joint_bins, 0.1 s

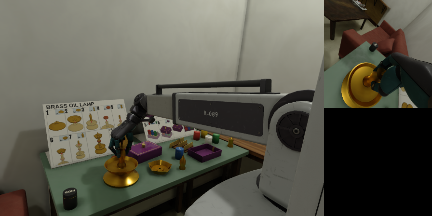R joints -2 81 164 36 -87 -100, 653 132 116, -1 -1 -100, -15 99 -1, 24, tips 15 27 122, 25 66 123, 6 67 122, -8 28 65, -17 31 57. Torso joints 694. Base. Camera -84 381 493, 84 -49 -22, -49 -87 6

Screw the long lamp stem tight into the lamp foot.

127 127 110 126 154 161 26 128 128 128 128 128 128 128 128 128 128 128 128 128 128 128 128 128 128 128
